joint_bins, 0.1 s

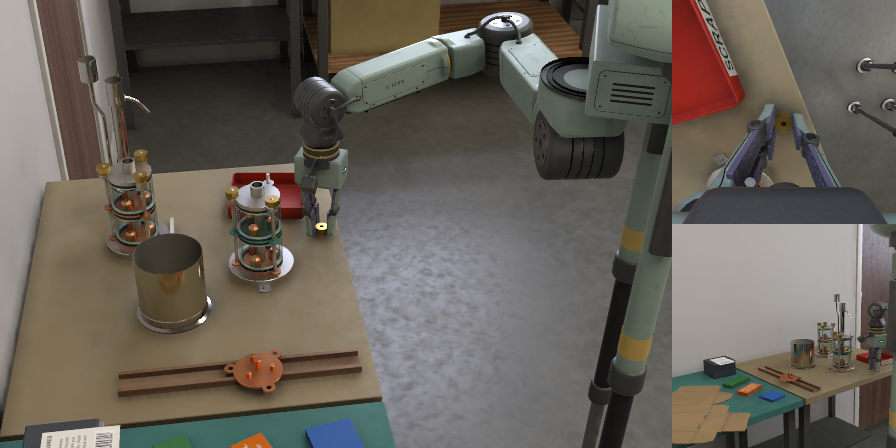R joints 73 90 -96 117 -93 84 -44, 645 -110 20, 0 0 -100, -100 4 0, 20. Torso joints 580. Base. Camera 267 1300 1026, 20 -80 -57, -97 -24 0

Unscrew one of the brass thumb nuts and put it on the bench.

128 128 128 128 127 128 128 65 128 128 128 128
